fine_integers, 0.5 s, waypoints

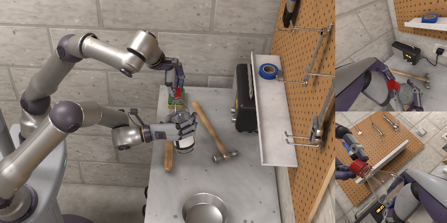R 624 113 162, 66 75 -3, 72 -63 29, 33, tips 14 17 135, 24 71 137, 5 63 137, -14 72 133. L 573 110 277, 18 -25 -95, -34 -92 18, 25, tips 17 -33 136, 25 -74 138, 6 -75 137, -14 -71 134. Camera 643 -985 1313, -6 69 -72, 100 9 0
62429,11292,16238,-16982,-10865,-18863,3311,1398,1731,13523,2420,7056,13730,550,6328,13707,-1366,7175,13268,57292,11019,27716,28646,-4734,3298,2500,1735,-3327,13580,2456,-7448,13759,550,-7506,13693,-1357,-7114,13409

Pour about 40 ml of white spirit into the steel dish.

62415,11285,16402,-17012,-10900,-18832,1849,1820,4022,13318,2325,5528,13291,550,5850,13527,-1374,7159,13266,57370,10820,27163,28561,-4682,3137,951,2402,-8229,10778,2155,-4123,12338,550,-5693,12883,-1384,-7106,13412
